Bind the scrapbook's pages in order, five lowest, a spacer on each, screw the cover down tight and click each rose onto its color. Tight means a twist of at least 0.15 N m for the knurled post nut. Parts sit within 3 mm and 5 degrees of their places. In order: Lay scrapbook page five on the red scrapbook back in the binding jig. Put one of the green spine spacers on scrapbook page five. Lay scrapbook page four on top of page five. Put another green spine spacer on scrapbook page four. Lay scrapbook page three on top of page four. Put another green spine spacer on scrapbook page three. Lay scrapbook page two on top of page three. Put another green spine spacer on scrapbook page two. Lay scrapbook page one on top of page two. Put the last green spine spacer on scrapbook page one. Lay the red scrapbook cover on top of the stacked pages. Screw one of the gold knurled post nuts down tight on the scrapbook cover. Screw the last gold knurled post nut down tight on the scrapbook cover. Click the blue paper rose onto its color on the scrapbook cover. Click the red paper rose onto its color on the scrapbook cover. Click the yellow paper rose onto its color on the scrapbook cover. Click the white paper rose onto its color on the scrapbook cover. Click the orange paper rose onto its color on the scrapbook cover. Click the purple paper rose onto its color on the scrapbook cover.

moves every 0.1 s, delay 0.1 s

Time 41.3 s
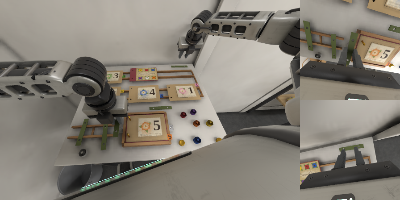C555 R550585387497591540600500507026e595522309 L472587282500600499600500507017e401529269 E483555

L521502496
L524503496e523500516
Re500495499 L520503497
R500500500 L512503498
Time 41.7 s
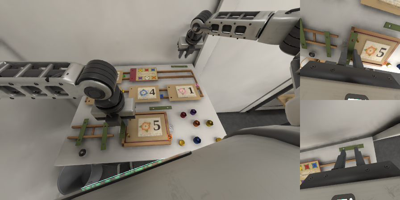C555 R550585387497591540600500507026e595522309 L478588281500600500600500507017e407529273 E483555

L504504499
L500506500
L499507500
L500507500
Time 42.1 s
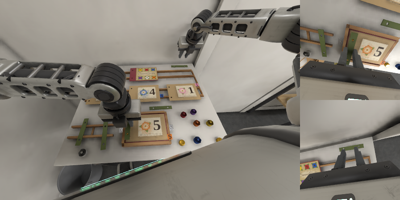C555 R550585387497591540600500507026e595520309 L481589280500600500600500507017e410530275 E483555

L500506500
hold
L500501500
hold
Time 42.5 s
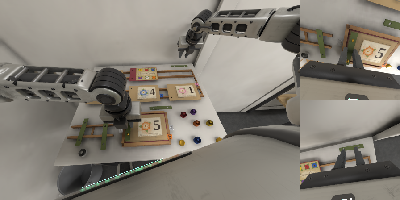C555 R550585387497591540600500507026e595520309 L481592280500600500600500507017e410532275 E483555

hold
L500506500
L500511500
L500512500
L500509500
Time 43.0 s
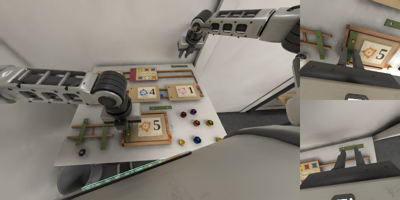C555 R550585387497591540600500507026e595520309 L481594280500600500600500507017e410533275 E483555

L500506500
L500502500500500500510
L500501500500500500509
hold
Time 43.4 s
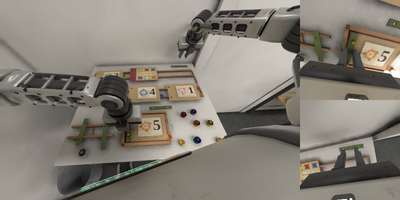C555 R550585387497591540600500507026e595520309 L481596280500600500600500507018e410534275 E483555

hold
L500499500
L500490500
L501480502500500500540
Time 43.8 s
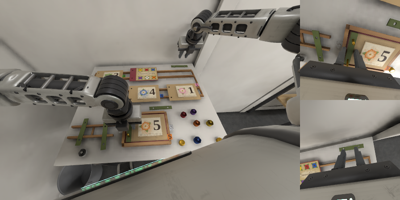C555 R550585387497591540600500507026e595520309 L481596280500600500600500507026e410534275 E483555

L504475512500500500540
L509477524500500500540
L513486537500500500540
L516495545500500500534e520493511
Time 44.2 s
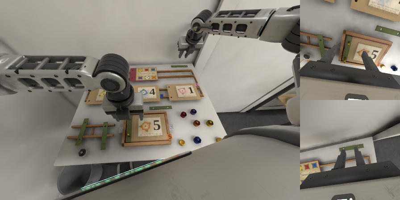C555 R550585387497591540600500507026e595520309 L485586290500600500600500507105e414529278 E483555

L517500549
L518501550
L518500550
L517500548
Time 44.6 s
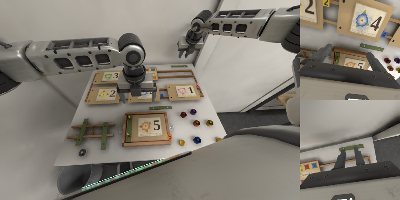C555 R550585387497591540600500507026e595520309 L491586308500600499600500507110e422528282 E483555

L515501542
L512501535
L508500524
L505500515
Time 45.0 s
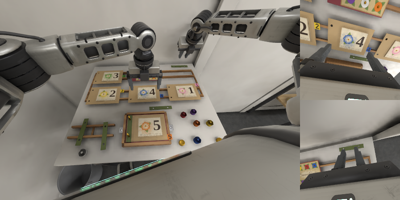C555 R550585387497591540600500507026e595520309 L496586325500600499600500507110e435529285 E483555

L502500508
L501501503
hold
hold
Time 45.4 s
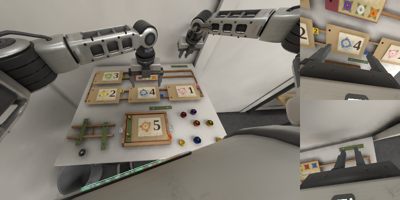C555 R550585387497591540600500507026e595520309 L497586328500600500600500507110e439529286 E483555

hold
L500508500
L500517500
L500525500e501510499
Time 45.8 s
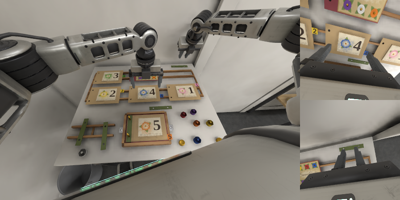C555 R550585387497591540600500507026e595520309 L497589328500600500600500507110e439529286 E483555

L500527500e502511499
L500523500e502511499
L500517500e502510499
L500509500e500504499
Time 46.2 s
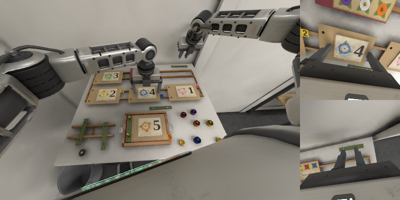C555 R550585387497591540600500507026e595521309 L497599328500600500600500507110e439534286 E483555

hold
L500502500500500500476
hold
hold
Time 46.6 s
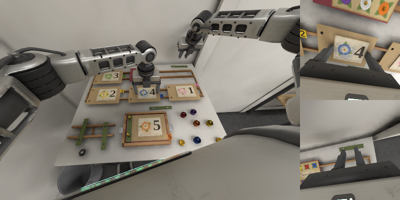C555 R550585387497591540600500507026e595521309 L497600328500600500600500507097e439535286 E483555

hold
L500496500
L500484500
L502472494
L505466482
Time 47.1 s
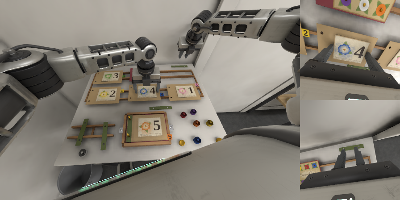C555 R550585387497591540600500507026e595521309 L498595327500600500600500507097e439534285 E483555

L509472469
L513486456e491490499
L515497449
L516500446
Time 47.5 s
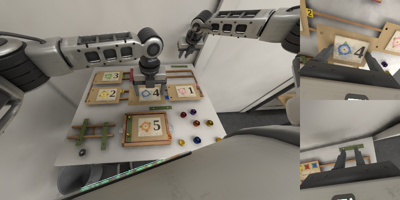C555 R550585387497591540600500507026e595521309 L502586312500600501600500507097e435529285 E483555

L515501449
L514501455
L511501465
L508500476
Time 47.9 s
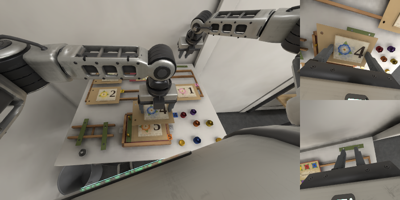C555 R550585387497591540600500507026e595521309 L509587292500600501600500507097e436529286 E483555

L504500486
L502500494
hold
hold
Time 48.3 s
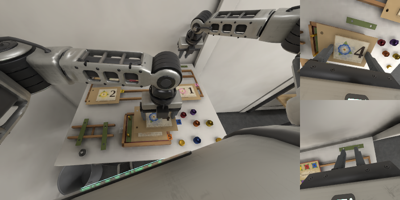C555 R550585387497591540600500507026e595521309 L510587287500600500600500507097e438530286 E483555

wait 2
L491501494
L482502489
L479502487
L483502489
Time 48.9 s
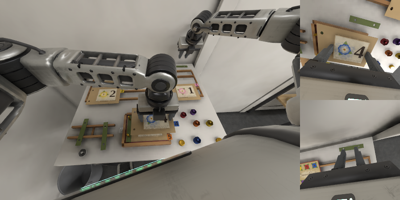C555 R550585387497591540600500507026e595521309 L507587285500600500600500507097e434530285 E483555

L490503494
L496504498
L500506500
L500508500e500501500
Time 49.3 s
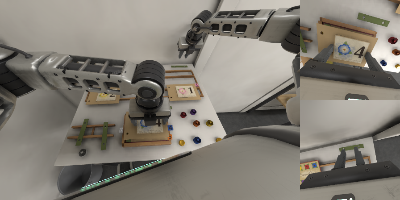C555 R550585387497591540600500507026e595521309 L502588282500600500600500507097e430531284 E483555

L500507500e501500500
L500506501
hold
hold
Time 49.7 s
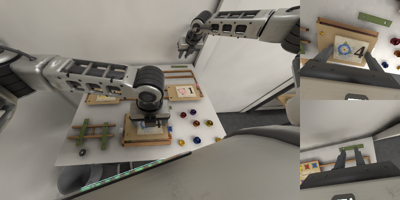C555 R550586387497591540600500507026e595521309 L502592282500600500600500507097e430532284 E483555

hold
R500510504 L500505499
R499521509 L500510499
R499532513 L500512500
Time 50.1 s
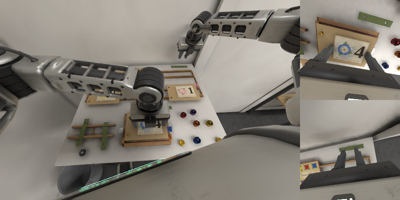C555 R550587388497591540600500507026e594521310 L502593282500600500600500507097e430532284 E483555

R499535515 L500509501
R500530513 L500505500
R500521509 L500502500500500500513
R500511505501500500500
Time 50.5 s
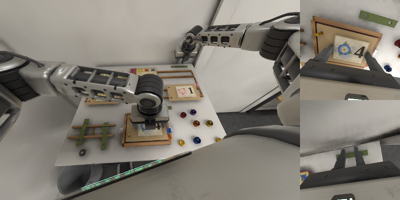C555 R550601393497592540600500507026e588528313 L502597282500600500600500507097e430535284 E483555

hold
hold
R500501499
R500501495
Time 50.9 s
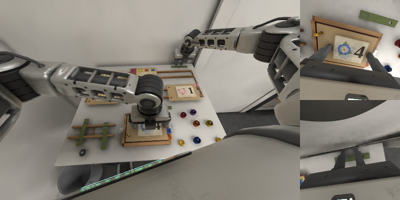C555 R549603395497591541600500507026e586529314 L502597282500600500600500507110e430535284 E483555

R500501490 L500498500
R501501488 L500489500
R501501488 L499479502
R501501488 L491477512
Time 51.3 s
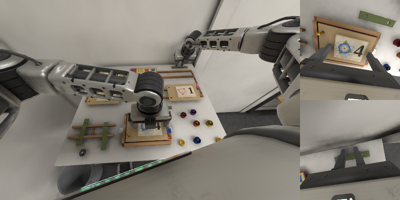C555 R550603391497591541600500507026e589529313 L502594282500600500600500507110e430534284 E483555

R501501489 L482480524501500500500
R500501493 L474489534
R500500497 L469496540501500500500
R501493499499502500500 L468500543502500500500
